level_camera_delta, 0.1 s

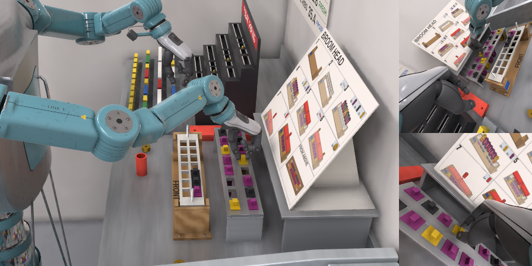R 127 798 1201, 0 100 0, 100 0 5, 2, tips 15 33 124, 16 58 126, 6 43 74. L -48 697 1424, 0 100 0, -92 0 38, 9, tips 15 -30 125, 15 -63 125, 6 -44 74. Base. Camera 899, 1 52 85, 100 -2 0

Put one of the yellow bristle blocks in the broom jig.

R500500500500500500498t501504499i500496499m500500500 L500500500500500500501t500500500i500499500m500500501 B500500500
